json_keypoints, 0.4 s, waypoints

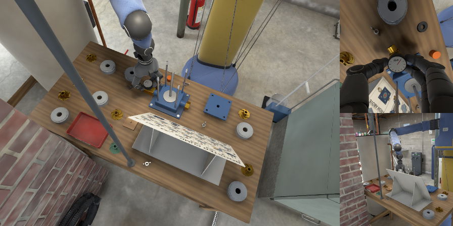R 700 -391 81, 0 0 -100, -72 70 0, 37, tips 0 -30 176, 15 30 178, -15 29 178. Base. Camera 1196 -211 900, -42 -4 -91, -23 97 6
{"arm": {"points": [700.1, -391.5, 200.5, 721.0, -410.9, 80.5, 679.9, -370.8, 80.6], "thumb": [0.0, -30.4, 176.1], "index": [15.2, 29.9, 177.7], "middle": [-15.2, 29.1, 177.6]}, "base": [0.0, 0.0, 0.000]}

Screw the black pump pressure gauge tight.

{"arm": {"points": [697.0, -392.4, 200.6, 697.8, -414.0, 80.7, 697.1, -371.5, 80.6], "thumb": [0.0, -6.5, 167.1], "index": [15.2, 10.8, 171.7], "middle": [-15.2, 12.0, 172.5]}, "base": [0.0, 0.1, 0.000]}
